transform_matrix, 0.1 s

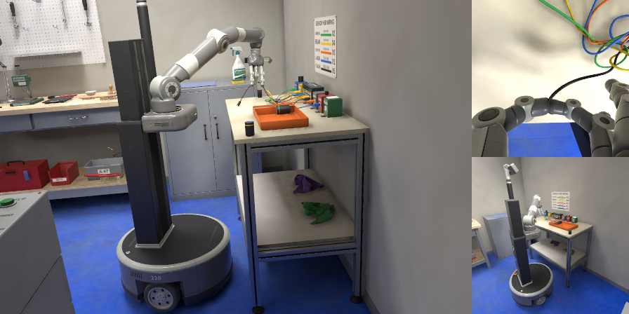R 416 578 973, -7 -15 -99, 27 -95 13, 0, tips 0 -12 158, 30 94 176, 0 6 159, -30 95 176. Base. Camera 694 -1805 1274, -17 94 -30, 99 15 -8
matrix: 0.959 0.273 -0.073 0.416 0.259 -0.953 -0.154 0.578 -0.112 0.129 -0.985 0.973; gripper: 0.000; thumb: 0.000 -0.012 0.158; index: 0.030 0.094 0.176; middle: 0.000 0.006 0.159; ring: -0.030 0.095 0.176
base: 0.000 0.000 0.000

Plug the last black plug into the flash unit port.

matrix: 0.948 0.314 -0.062 0.422 0.302 -0.941 -0.151 0.596 -0.105 0.124 -0.987 0.949; thumb: 0.000 0.005 0.147; middle: 0.000 -0.019 0.141; ring: -0.030 0.094 0.177
